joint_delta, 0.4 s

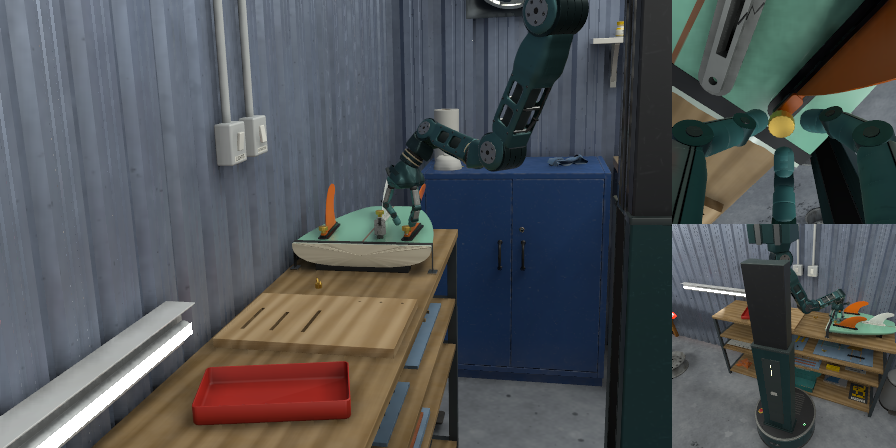R joints 47 21 81 32 -78 127, 434 -299 134, 0 0 -100, -99 -11 0, 32, tips 0 -24 153, 21 12 152, -21 12 153. Torso joints 835. Base. Camera 202 1680 587, 21 -95 -22, -98 -20 -4

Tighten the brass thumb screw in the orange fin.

R512598319576282069501i500501499m500500500 B500500500
